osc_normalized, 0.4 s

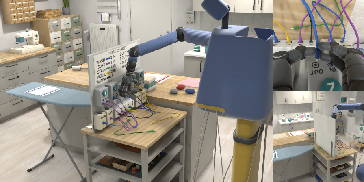R 868 -127 241, 17 21 -96, -4 98 21, 5, tips 0 -16 159, 15 9 162, -15 13 161. Base. Camera -516 1993 1134, 49 -81 -32, -86 -51 -2

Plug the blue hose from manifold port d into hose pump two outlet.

[0.050, 0.000, -0.035, 0.000, 0.000, 0.000, 1.00, 0.000, 0.014, -0.007, 0.000, -0.015, -0.007, 0.000, -0.014, -0.006, 0.000, 0.000, 0.000]
